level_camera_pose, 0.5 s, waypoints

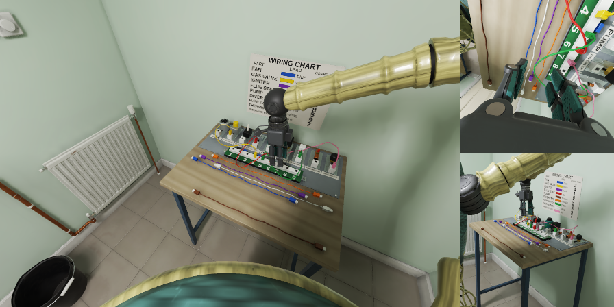R 191 505 501, 18 98 -9, 45 0 89, 46. Base. Camera 684, 0 69 72, 100 0 0
R548626375518598491545500589046 B500500500

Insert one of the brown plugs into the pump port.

R564635332548584476544501590051
